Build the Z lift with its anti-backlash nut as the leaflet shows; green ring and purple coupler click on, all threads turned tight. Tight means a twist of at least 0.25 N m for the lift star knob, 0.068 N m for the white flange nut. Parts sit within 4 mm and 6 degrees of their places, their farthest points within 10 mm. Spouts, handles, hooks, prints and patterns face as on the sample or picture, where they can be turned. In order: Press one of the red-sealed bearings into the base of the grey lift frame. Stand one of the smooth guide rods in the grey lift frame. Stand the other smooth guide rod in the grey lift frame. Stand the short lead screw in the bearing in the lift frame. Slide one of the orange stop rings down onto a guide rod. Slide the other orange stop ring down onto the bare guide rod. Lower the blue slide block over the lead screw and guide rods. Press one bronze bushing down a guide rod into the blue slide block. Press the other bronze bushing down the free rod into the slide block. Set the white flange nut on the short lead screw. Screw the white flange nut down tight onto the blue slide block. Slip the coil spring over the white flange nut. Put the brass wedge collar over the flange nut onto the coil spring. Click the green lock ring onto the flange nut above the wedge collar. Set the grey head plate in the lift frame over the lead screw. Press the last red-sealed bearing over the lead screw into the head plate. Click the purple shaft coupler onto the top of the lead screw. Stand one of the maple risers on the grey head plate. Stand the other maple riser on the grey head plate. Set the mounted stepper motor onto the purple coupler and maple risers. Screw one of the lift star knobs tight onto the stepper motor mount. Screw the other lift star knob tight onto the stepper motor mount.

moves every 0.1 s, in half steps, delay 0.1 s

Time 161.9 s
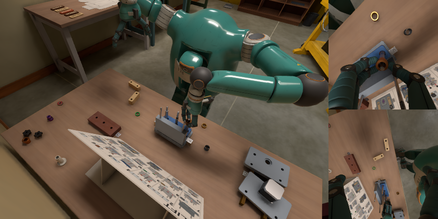C549 R472588424499600499573501568126t500410636i512589637m488589637e437549488 L538640354500600500527500404019t500518646i512480647m488483646e609574336

L505530504
L503540505
L501540502
L501538502
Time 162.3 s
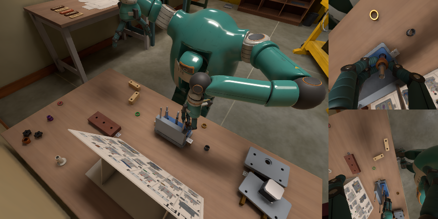C549 R472588424499600499573501568126t500410636i512589637m488589637e437549488 L538647355500600500527500404019t500518646i512480647m488483646e609578336

L500530500
L500518500
hold
hold
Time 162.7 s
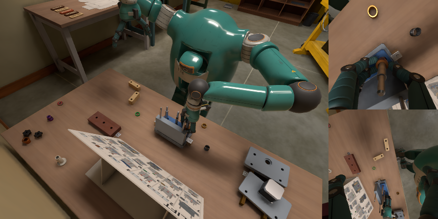C549 R472588424499600499573501568126t500410636i512589637m488589637e437549488 L538652355500600500527500404019t500518646i512480647m488483646e609581336

hold
L500500500
L500504500
L500508500
L500508500
L500508500
